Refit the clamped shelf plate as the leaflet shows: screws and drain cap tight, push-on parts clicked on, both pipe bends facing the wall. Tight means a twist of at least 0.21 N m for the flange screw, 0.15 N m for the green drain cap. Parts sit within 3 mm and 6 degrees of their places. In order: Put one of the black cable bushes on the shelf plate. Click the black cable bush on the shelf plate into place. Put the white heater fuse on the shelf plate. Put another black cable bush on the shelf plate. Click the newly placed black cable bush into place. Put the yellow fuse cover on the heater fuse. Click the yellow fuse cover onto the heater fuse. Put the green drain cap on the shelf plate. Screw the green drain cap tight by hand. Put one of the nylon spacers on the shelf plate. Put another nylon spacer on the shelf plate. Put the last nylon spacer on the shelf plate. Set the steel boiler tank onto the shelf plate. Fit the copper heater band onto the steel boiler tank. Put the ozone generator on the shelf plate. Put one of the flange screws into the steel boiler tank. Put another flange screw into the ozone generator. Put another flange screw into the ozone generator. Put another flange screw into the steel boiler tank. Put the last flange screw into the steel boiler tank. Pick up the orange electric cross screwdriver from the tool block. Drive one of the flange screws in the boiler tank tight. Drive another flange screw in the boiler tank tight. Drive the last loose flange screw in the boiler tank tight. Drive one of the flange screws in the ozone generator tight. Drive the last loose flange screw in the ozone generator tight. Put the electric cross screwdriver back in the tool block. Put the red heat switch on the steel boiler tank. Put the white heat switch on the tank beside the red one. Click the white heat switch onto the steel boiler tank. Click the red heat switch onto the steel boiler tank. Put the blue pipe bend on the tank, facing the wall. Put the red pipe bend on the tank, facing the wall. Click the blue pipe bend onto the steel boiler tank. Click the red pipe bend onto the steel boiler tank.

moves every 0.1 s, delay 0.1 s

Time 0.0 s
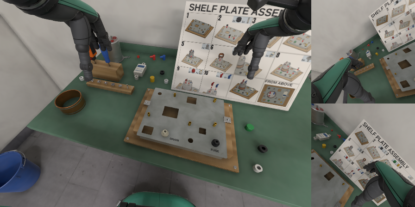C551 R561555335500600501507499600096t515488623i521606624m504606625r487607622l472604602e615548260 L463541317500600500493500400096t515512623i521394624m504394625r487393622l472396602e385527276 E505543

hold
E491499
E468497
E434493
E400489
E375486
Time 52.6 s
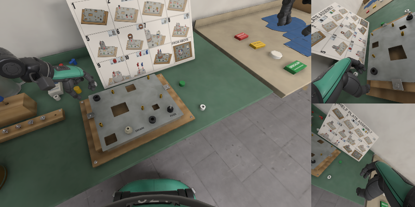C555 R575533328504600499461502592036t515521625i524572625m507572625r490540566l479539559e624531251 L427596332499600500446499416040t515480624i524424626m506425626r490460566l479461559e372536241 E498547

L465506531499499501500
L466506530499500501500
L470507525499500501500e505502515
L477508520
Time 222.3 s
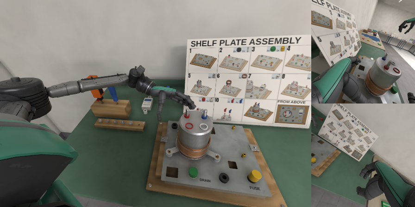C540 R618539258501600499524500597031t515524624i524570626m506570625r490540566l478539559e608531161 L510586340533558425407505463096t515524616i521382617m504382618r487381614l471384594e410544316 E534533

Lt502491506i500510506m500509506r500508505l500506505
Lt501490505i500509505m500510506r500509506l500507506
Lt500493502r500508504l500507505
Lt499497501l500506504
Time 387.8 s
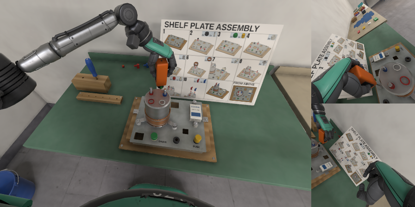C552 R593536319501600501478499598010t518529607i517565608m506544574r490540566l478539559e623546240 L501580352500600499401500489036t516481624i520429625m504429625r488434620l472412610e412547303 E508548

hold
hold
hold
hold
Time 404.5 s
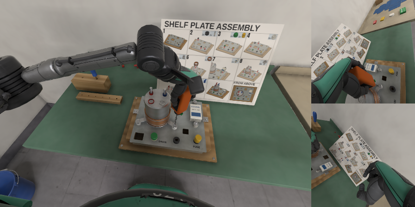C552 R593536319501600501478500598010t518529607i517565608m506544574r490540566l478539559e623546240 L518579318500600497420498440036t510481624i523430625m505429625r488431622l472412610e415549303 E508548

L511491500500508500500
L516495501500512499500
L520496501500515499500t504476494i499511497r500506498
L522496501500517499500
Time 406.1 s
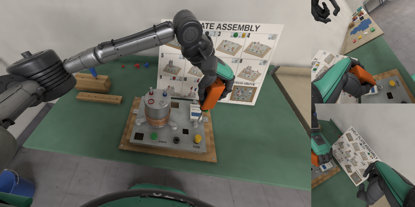C552 R593536319501600501478500598010t518529607i517565608m506544574r490540566l478539559e623546240 L539576320501600495401500489036t515480624i522428625m505429625r487433621l472412610e434548309 E508548

L497504499
L497505499
L498504500
L499503500
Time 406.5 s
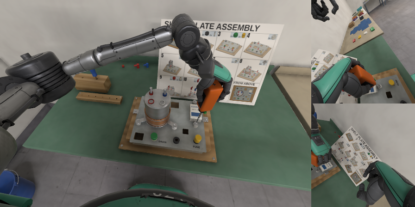C552 R593536319501600501478500598010t518529607i517565608m506544574r490540566l478539559e623546240 L538578320501600495401500489036t516480624i522428625m505429625r487433621l472412610e433549309 E508548

L500503500
hold
hold
hold
hold
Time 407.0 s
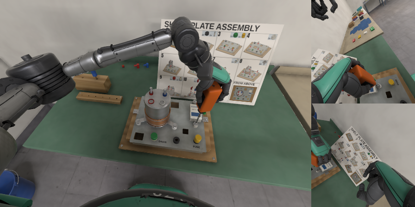C552 R593536319501600501478500598010t518529607i517565608m506544574r490540566l478539559e623546240 L538579320501600495401500489036t516480624i522428625m505429625r487433621l472412610e433550309 E508548

L500500501
hold
L499500501
L498500500
L498500498
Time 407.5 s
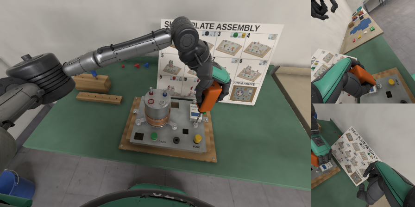C552 R593536319501600501478500598010t518529607i517565608m506544574r490540566l478539559e623546240 L538579320501600495401500489036t516480624i522428625m505429625r487433621l472412610e433550309 E508548

L499500497
L501500498
L502500499
L502500500
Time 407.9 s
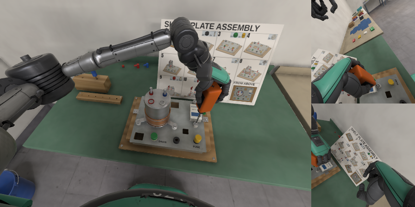C552 R593536319501600501478500598010t518529607i517565608m506544574r490540566l478539559e623546240 L538579319501600495401501489036t516480624i522428625m505429625r487433621l472412610e432550308 E508548

hold
L501499501
L500499502
L499499501
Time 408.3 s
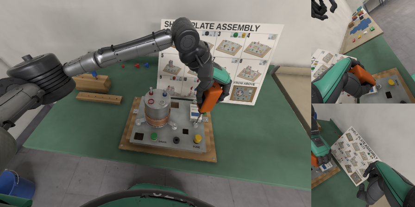C552 R593536319501600501478500598010t518529607i517565608m506544574r490540566l478539559e623546240 L538580320501600495401500489036t516480624i522428625m505429625r487433621l472412610e433550308 E508548

hold
L499499499
hold
hold
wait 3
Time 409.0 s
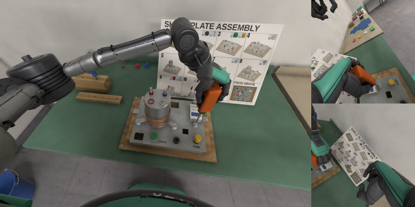C552 R593536319501600501478500598010t518529607i517565608m506544574r490540566l478539559e623546240 L538580320501600495401501489036t516480624i522428625m505429625r487433621l472412610e433550308 E508548

hold
L499500499
hold
hold
L500500500
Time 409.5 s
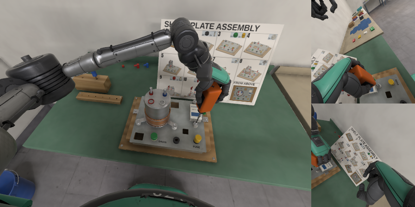C552 R593536319501600501478500598010t518529607i517565608m506544574r490540566l478539559e623546240 L538580320501600495401501489036t516480624i522428625m505429625r487433621l472412610e433550308 E508548

hold
L500502500
L500503500
L500504500
L500505500
L499505500
L499505500
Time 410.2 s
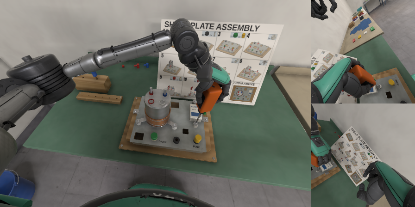C552 R593536319501600501478499598010t518529607i517565608m506544574r490540566l478539559e623546240 L538580320502600495401501489036t516480624i522428625m505429625r487434621l472412610e433550309 E508548

hold
L500506500
Lt500477494i499513497m500505499r501504499
hold
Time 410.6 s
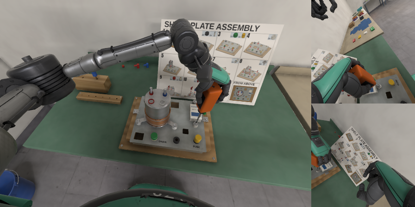C552 R593536319501600501478499598010t518529607i517565608m506544574r490540566l478539559e623546240 L538580320502600495401501489036t517480624i522428625m505429625r487434620l472412610e433550309 E508548

L499505500
hold
L499506500
hold
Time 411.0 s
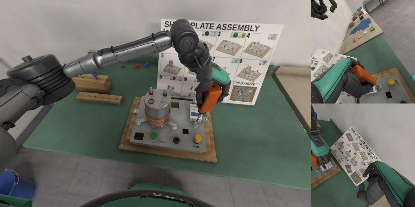C552 R593536319501600501478500598010t518529607i517565608m506544574r490540566l478539559e623546240 L538580320502600495401501489036t517480624i521428625m505429625r488434620l472412610e433550309 E508548

hold
Lt499477495
hold
hold
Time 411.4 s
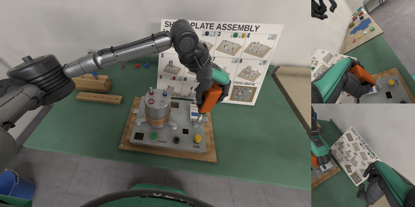C552 R593536319501600501478499598010t518529607i517565608m506544574r490540566l478539559e623546240 L538580320502600495401501489036t516480624i521428625m505429625r488434620l472412610e433551309 E508548

hold
hold
hold
L499506500
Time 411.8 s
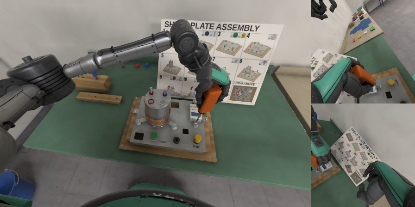C552 R593536319501600501478499598010t518529607i517565608m506544574r490540566l478539559e623546240 L538580320502600495401501489036t516481624i521428625m505429625r488434620l472412610e433551309 E508548

hold
hold
hold
hold
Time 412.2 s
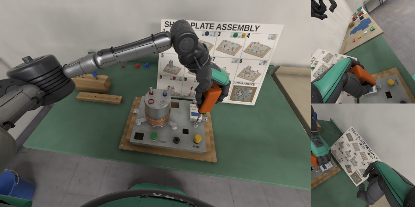C552 R593536319501600501478499598010t518529607i517565608m506544574r490540566l478539559e623546240 L538581320502600495401501489036t516481624i521428625m505430625r488434620l472412610e433551309 E508548

hold
hold
hold
L500506500
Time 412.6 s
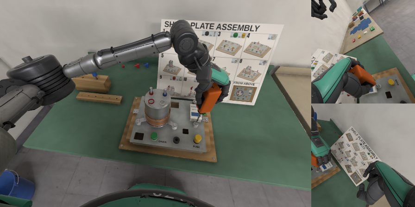C552 R593536319501600501478499598010t518529607i517565608m506544574r490540566l478539559e623546240 L538581320502600495401501489036t516481624i521429625m505430625r488434620l472412610e433551308 E508548

hold
hold
hold
hold
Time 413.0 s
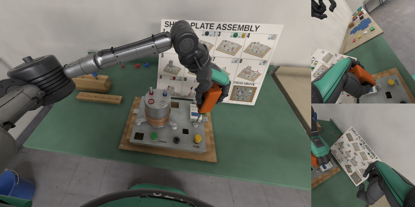C552 R593536319501600501478499598010t518529607i517565608m506544574r490540566l478539559e623546240 L538581320502600495401501489036t516481624i521428625m505430625r488434620l472412610e433551309 E508548

hold
hold
L499506500
hold
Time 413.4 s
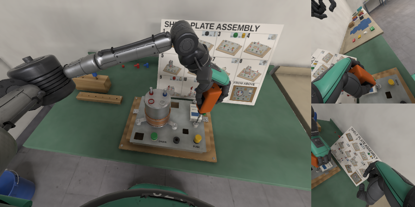C552 R593536319501600501478499598010t518529607i517565608m506544574r490540566l478539559e623546240 L538581320501600495401501489036t516481624i521429625m505430625r488434620l472412610e433551308 E508548

hold
hold
hold
hold
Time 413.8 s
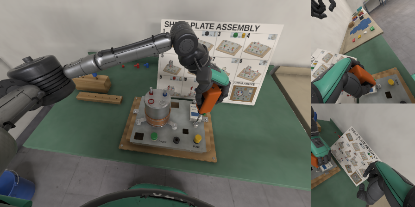C552 R593536319501600501478499598010t518529607i517565608m506544574r490540566l478539559e623546240 L538581320501600495401501489036t516481624i521428625m505430625r488434620l472412610e433551308 E508548

L499506500t498477494r501505498
L500506500499501501500t494476494m500503500
Lt489476494i501515497
L501505498t487476494m500502500r499497502
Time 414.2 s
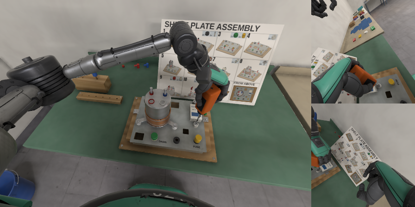C552 R593536319501600501478500598010t518529607i517565608m506544574r490540566l478539559e624546240 L538581320502600495401501488036t524480624i519427625m504432625r489438619l472412610e433551308 E508548

Lt485476493
hold
Lt483476493i503515497r500500501
hold
L500505498500502501500
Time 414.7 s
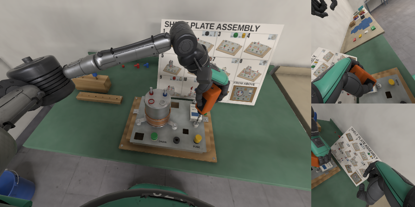C552 R593536319501600501478500598010t518529607i517565608m506544574r490540566l478539559e624546240 L538581320502600495401501487035t524480624i519427625m504432625r488435621l472412610e433551308 E508548

L501504498500496501500
L501503498499490501500
L501502498499486501500
L501502499500485501500i502516497r500501499
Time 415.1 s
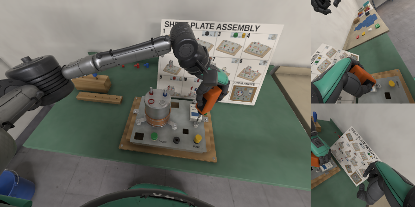C552 R593536319501600501478500598010t518529607i517565608m506544574r490540566l478539559e624546240 L538581320502600495403501475036t520480624i520427625m504431625r488435622l472412610e432551308 E508548

L501502499500485501500t488477493r500503499
L501502500500485501500
L501502500500485501500i501513497r500506498
L500501500500485500500
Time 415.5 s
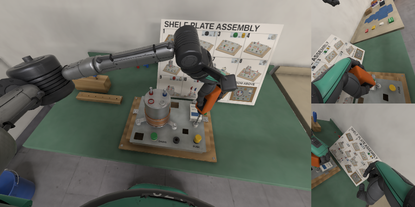C552 R593536319501600501478499598010t518529607i517565608m506544574r490540566l478539559e623546240 L538581320503600496412500453037t512481624i522429625m504430626r487432622l472412610e432551308 E508548

L500501500500490500500t498476495i500510498
hold
L500499500t503476495
L499497500
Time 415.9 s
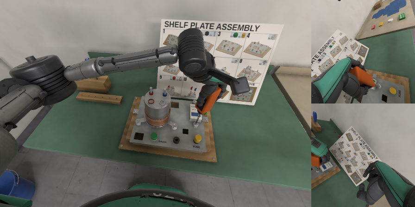C552 R593536319501600501478500598010t518529607i517565608m506544574r490540566l478539559e623546240 L539581320503600496418501443036t508481624i522430625m504429626r487431622l472412610e434551308 E508548

L500490501t505476495i499509498
L501483504500502500500
L502484512500506500500
L503491521499511501500t504476494i500511497r501506498e503492502
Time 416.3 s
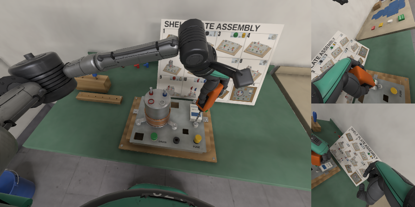C552 R593536319501600501478500598010t518529607i517565608m506544574r490540566l478539559e623546240 L539577321503600496417500445037t511481624i522430626m504429626r487432622l472412610e434549309 E508548

L505495531499515501500e506493502
L507495537499517500500e511494502
L507495539500518500500
L507495538500519500500t503476494
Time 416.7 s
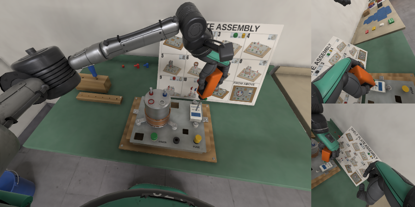C552 R593536319501600501478500598010t518529607i517565608m506544574r490540566l478539559e623546240 L541575334501600493407498464037t513481624i522429625m504429626r487432622l472412610e437547310 E508548

L506495535500517500500
L505497529500514500500
L503502519500509500500
L501506510501505500500t504476494i499512497m500506498
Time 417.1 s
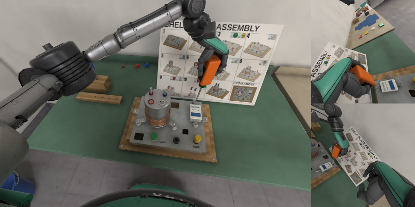C552 R593536319501600501478500598010t518529607i517565608m506544574r490540566l478539559e623546240 L543574348500600492401499487037t513481624i522429626m504429626r487432621l472412610e448544310 E508548

L499505503501502500500
L499501500
hold
hold
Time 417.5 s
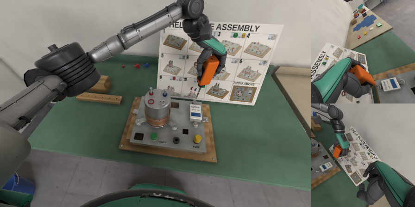C552 R593536319501600501478500598010t518529607i517565608m506544574r490540566l478539559e623546240 L543576349499600493401499490037t516481624i522428626m505429626r487433621l472412610e450545310 E508548

L499501499
L498504498
L498505498
L499504499
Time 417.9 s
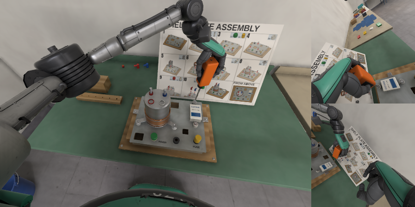C552 R593536319501600501478500598010t518529607i517565608m506544574r490540566l478539559e623546240 L543578349499600493401499489037t516481624i522428626m505429626r487433621l472412610e449546310 E508548

L500504500
L500503500
L500501499
hold
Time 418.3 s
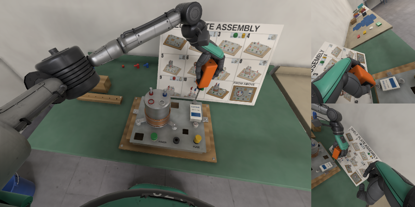C552 R593536319501600501478500598010t518529607i517565608m506544574r490540566l478539559e623546240 L543580349499600493401499489037t516481624i522428626m505429626r487433621l472412610e449547310 E508548

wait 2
L500500500
L500503500
L499505499
L499507499
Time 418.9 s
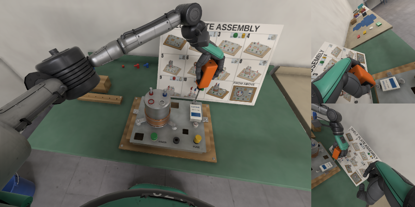C552 R593536319501600501478500598010t518529607i517565608m506544574r490540566l478539559e623546240 L543580349500600493401499489036t516481624i522428625m505430625r487433621l472412610e449547310 E508548

hold
hold
hold
hold
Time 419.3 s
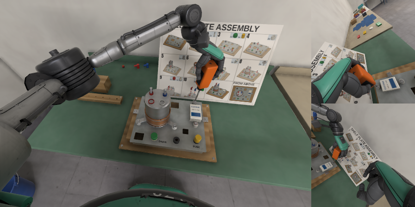C552 R593536319501600501478499598010t518529607i517565608m506544574r490540566l478539559e623546240 L543580349500600493401499489036t517480624i522428625m505430625r487434621l472412610e449547310 E508548

Lt499477494i499514497r501503499
L499507500
hold
hold
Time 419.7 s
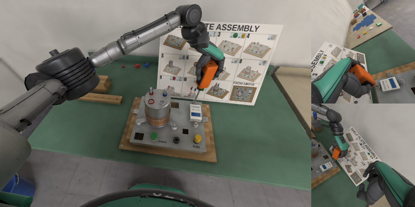C552 R593536319501600501478499598010t518529607i517565608m506544574r490540566l478539559e623546240 L543580349500600493401499489036t517481624i521428625m505430625r488434621l472412610e449547310 E508548

L499506501
hold
hold
Lt498477495
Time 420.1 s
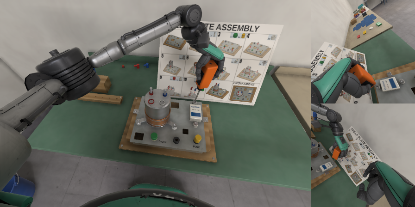C552 R593536319501600501478499598010t518529607i517565608m506544574r490540566l478539559e623546240 L543580349500600493401499489036t517481624i521428625m505430625r488434621l472412610e449547310 E508548

L499507500
hold
hold
L498506501
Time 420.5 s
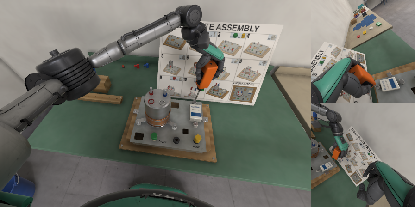C552 R593536319501600501478499598010t518529607i517565608m506544574r490540566l478539559e623546240 L543581349500600493401499489036t516481624i521428625m505430625r488433621l472412610e449548310 E508548

hold
L499507501
hold
hold
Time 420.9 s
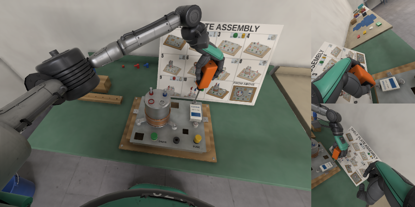C552 R593536319501600501478499598010t518529607i517565608m506544574r490540566l478539559e623546240 L543581349500600493401499489036t516481624i521428625m505430625r488433621l472412610e449548310 E508548

hold
hold
hold
hold
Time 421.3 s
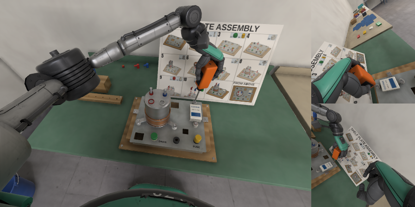C552 R593536319501600501478499598010t518529607i517565608m506544574r490540566l478539559e623546240 L543581349500600493401499489036t516481624i521429625m505430625r488433621l472412610e449548310 E508548

hold
L499506500
hold
L499507501
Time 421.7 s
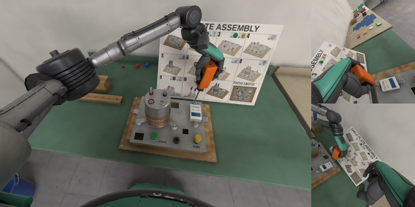C552 R593536319501600501478499598010t518529607i517565608m506544574r490540566l478539559e623546240 L543581349500600493401499489037t516481624i521429625m505430625r488433621l472412610e449548310 E508548

hold
hold
hold
hold
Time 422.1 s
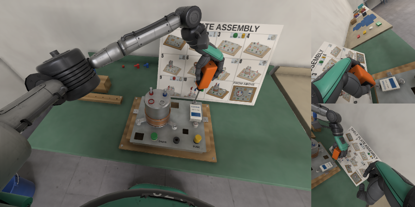C552 R593536319501600501478499598010t518529607i517565608m506544574r490540566l478539559e623546240 L543581349500600493401499489036t516481624i521429625m505430625r488433621l472412610e449548310 E508548

hold
L499507500
hold
hold
